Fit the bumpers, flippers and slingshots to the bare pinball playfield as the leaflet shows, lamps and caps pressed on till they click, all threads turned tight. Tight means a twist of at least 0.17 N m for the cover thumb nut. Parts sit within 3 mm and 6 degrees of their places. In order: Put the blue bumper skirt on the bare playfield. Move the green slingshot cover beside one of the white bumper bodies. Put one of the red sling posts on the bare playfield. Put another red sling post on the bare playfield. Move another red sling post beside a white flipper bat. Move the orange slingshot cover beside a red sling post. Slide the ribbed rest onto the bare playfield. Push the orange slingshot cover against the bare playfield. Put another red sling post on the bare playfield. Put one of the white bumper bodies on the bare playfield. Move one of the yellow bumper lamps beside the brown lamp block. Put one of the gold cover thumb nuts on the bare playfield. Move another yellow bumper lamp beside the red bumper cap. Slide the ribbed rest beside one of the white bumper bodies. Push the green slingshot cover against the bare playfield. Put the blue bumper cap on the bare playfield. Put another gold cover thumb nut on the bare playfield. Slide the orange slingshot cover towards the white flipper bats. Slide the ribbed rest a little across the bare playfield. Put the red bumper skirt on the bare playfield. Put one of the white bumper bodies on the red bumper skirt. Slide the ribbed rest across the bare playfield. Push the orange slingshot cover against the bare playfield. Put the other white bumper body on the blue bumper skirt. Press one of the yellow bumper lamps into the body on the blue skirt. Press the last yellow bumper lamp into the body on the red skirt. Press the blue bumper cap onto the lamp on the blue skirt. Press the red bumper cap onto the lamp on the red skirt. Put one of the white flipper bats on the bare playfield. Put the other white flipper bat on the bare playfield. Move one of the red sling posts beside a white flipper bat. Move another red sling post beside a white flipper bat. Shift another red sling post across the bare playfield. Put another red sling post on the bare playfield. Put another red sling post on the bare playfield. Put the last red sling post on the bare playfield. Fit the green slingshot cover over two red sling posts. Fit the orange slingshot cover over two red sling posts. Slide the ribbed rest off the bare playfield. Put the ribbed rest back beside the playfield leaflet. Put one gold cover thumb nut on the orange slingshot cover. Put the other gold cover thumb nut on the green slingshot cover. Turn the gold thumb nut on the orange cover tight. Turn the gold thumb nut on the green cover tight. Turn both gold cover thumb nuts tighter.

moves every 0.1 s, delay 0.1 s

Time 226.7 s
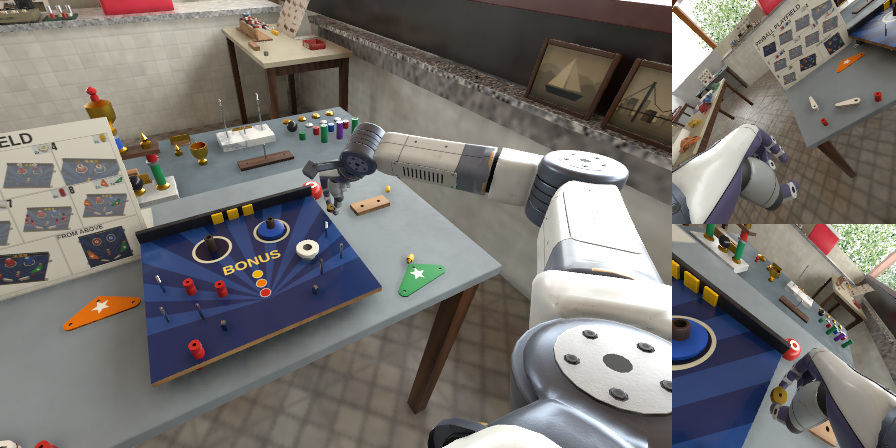C540 R499614408499600501456499590010t515529624i515563626m507545563r490542557l478541552e581563342 L362582225500600500554500416016t516474624i515432626m506456574r490460566l479461560e409529129 E461540

R487459466r500502499
R482475453
R480490446e501494500
R479498443
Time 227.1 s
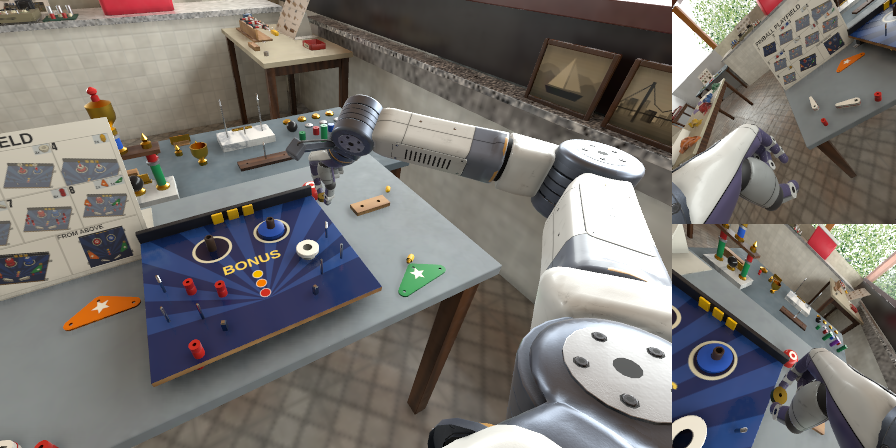C540 R493603392499600501456499590010t515529624i515563626m507545563r490543556l478542551e583560342 L362582225500600500554500416016t516474624i515432626m506456574r490460566l479461560e409529129 E461540

R478500443
R477501442
R478501442
R478502442499500499500
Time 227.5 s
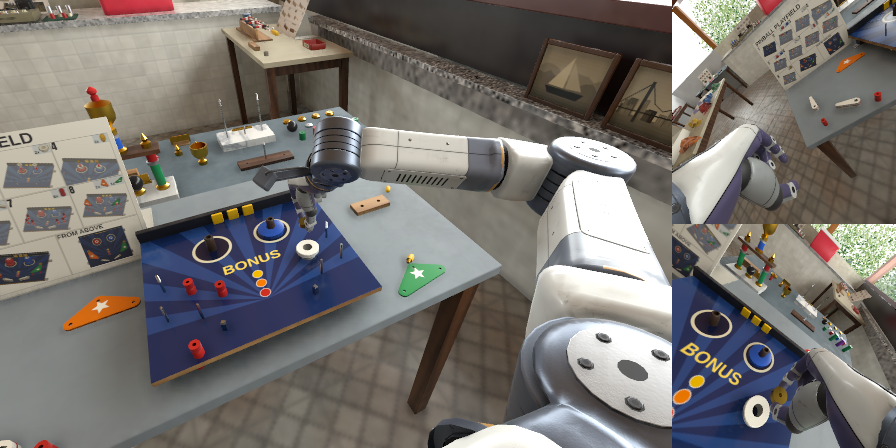C540 R484603369499600501456499590010t515529624i515563626m507545563r490543556l478542551e579561344 L362582225500600500554500416016t516474624i515432626m506456574r490460566l479461560e409529129 E461540

R481510449
R484525460
R490535474e485514504
R496532487e493510501
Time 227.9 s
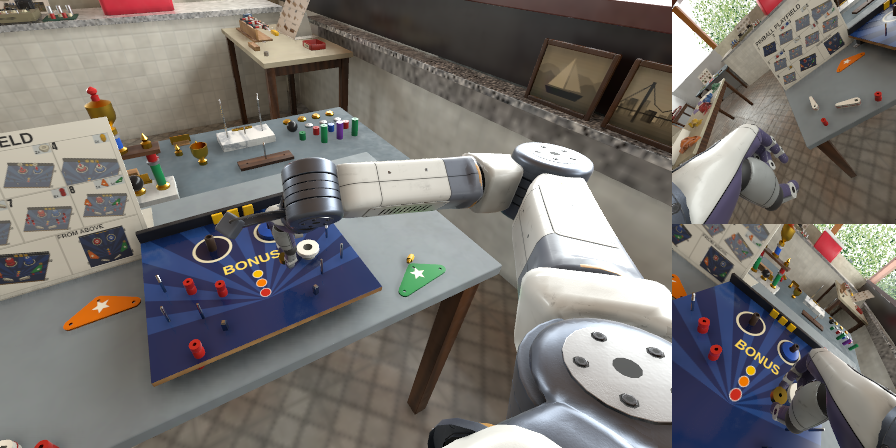C540 R478611353500600501456500590010t515529624i515563626m507545563r490543556l478542551e571566347 L362582225500600500554500416016t516474624i515432626m506456574r490460566l479461560e409529129 E461540

R499523496
R500516500
R500510501
R500507501
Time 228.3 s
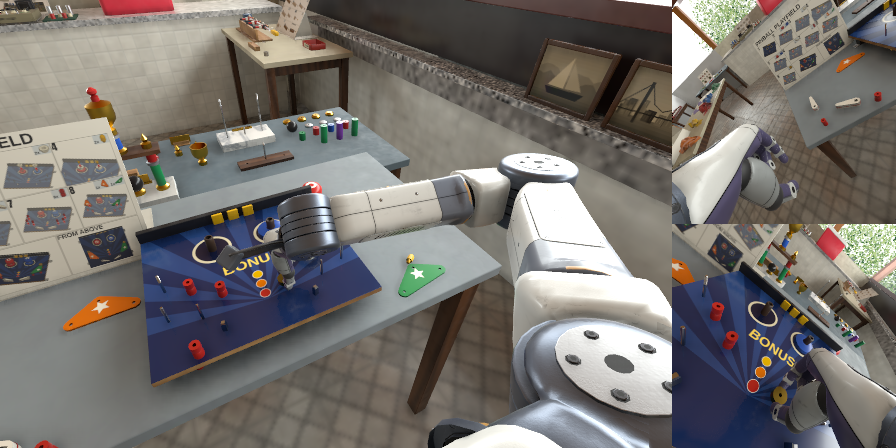C540 R477618352500600500456500590010t515529624i515563626m507545563r490543556l478542551e570568347 L362582225500600500554500416016t516474624i515432626m506456574r490460566l479461560e409529129 E461540

R500504500
R500502500
hold
hold
Rt501508498i501493498
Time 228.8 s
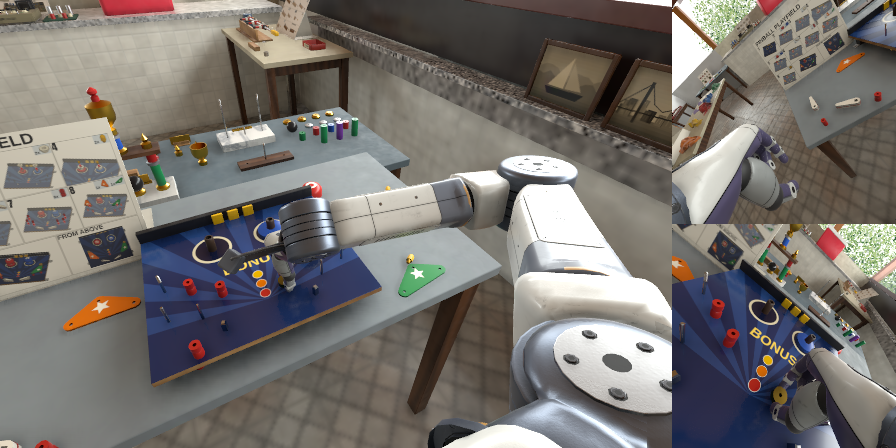C540 R477619352500600500456500590010t515528624i515563626m507545563r490543556l478542551e571569347 L362582225500600500554500416016t516474624i515432626m506456574r490460566l479461560e409529129 E461540

Rt500501500i500500501
Rt500498500i500502500
Rt500496500i500504500
Rt500493500i500510499m500500502r500499502l500499502
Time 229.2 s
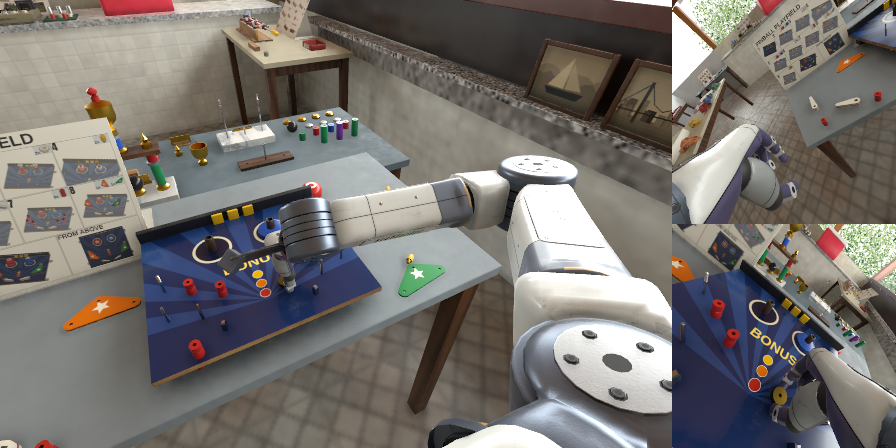C540 R477619352500600500456500590013t515526624i515564626m507545563r490543556l478542551e570569347 L362582225500600500554500416016t516474624i515432626m506456574r490460566l479461560e409529129 E461540

Rt500493500i500511500m500497504r500496503l500498504
R500501500t500496500i500510500m500499508r500499505l500499503
Rt500498500m500499507r500499503l501498503
Rm500501506r500500502l501498503
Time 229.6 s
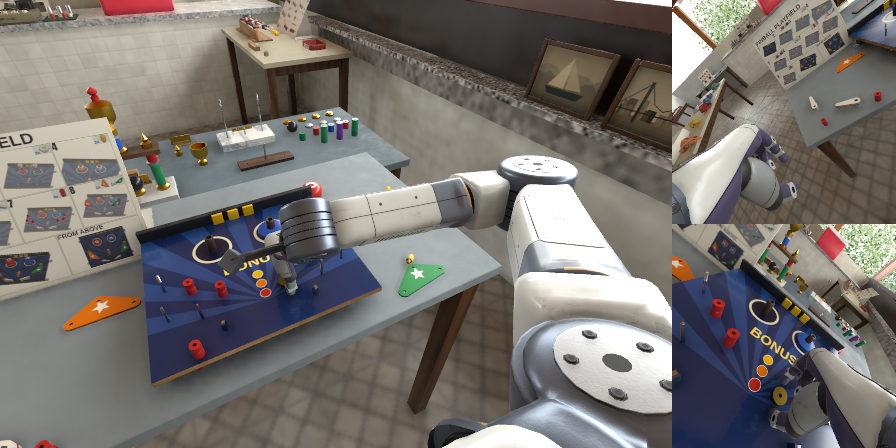C540 R477619352500600500456500590023t515520624i515575625m507543571r490541561l478539556e571569347 L362582225500600500554500416016t516474624i515432626m506456574r490460566l479461560e409529129 E461540

Rt500501500i499500500m499501504r500499506l501499504
R500496500t500506499i500496499r500500505
R500489500t501512498i501490498m500500498r500500501l500501500
R504476502t501515497i502486498m500500497r500500497l501500497
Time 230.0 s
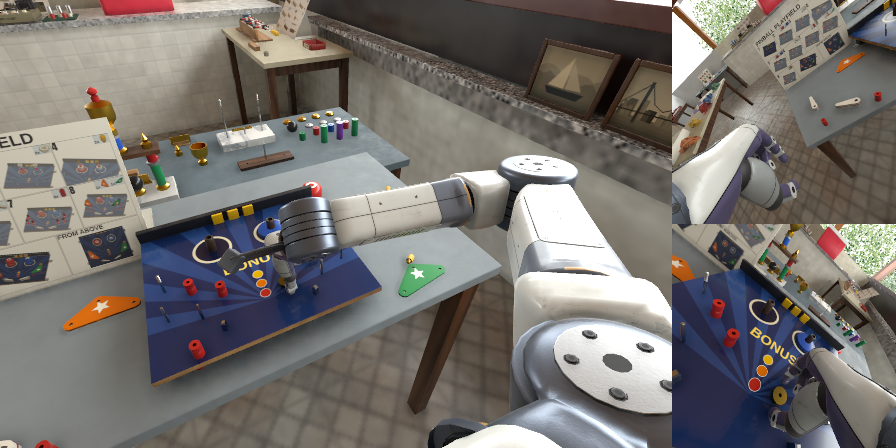C540 R477616352500600500456500590012t516528623i516568624m506544572r490540564l479539558e571568347 L362582225500600500554500416016t516474624i515432626m506456574r490460566l479461560e409529129 E461540

R512463506m500500497r500500497l501501497
R521463511497498503500t499491502i499506502m500500502r500500502l500500502
R529476515493493507500r500500502
R538491519489489511500m500500503r500500502
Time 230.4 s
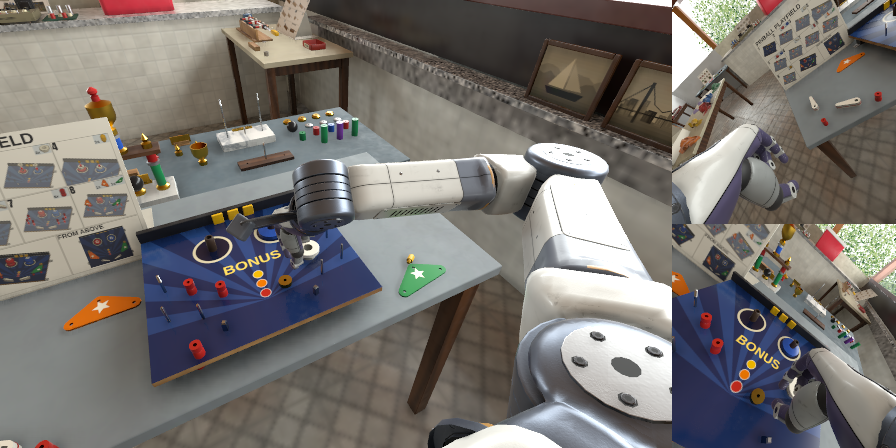C540 R486605356495600494451502587017t515524624i516570626m506544573r490540565l479539559e582562342 L362582225500600500554500416016t516474624i515432626m506456574r490460566l479461560e409529129 E461540

R546498523488488512500m500500502r500500502
R552500527488488513500
R554500528488488513500r500500501
R555501529488489513500
